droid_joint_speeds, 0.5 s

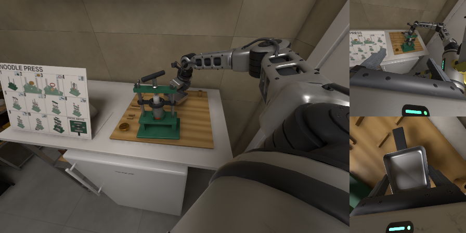R joints 94 64 -112 70 -81 54 -4, 547 -468 70, 34 4 -94, 14 -99 0, 99. L joints 107 60 -42 91 -48 93 -12, 357 215 558, 25 -83 -49, -96 -29 0, 110. Torso joints 469. Base. Head -42 43. Camera 102 -56 467, 54 -49 -68, -67 -74 0

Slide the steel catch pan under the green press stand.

[-0.14, 0.07, 0.22, -0.18, 0.39, 0.26, -1.40, 0.19, 0.00, 0.00, 0.00, 0.00, 0.00, 0.00, 0.00, 0.00, 0.000, 0.000, 0.000, 0.000, 0.00, 0.00]
